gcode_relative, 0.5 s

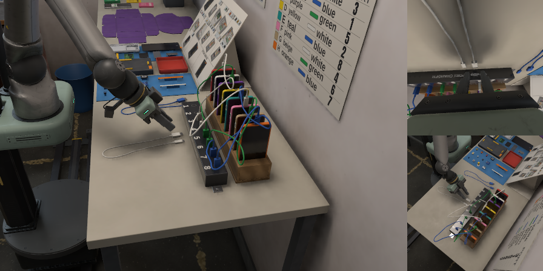R 447 -309 51, 64 4 -77, -7 100 0, 25. Base. Camera 335 -1148 621, 20 78 -59, 97 -22 4

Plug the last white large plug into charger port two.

G91 G1 X3.6 Y0.3 Z-3.9
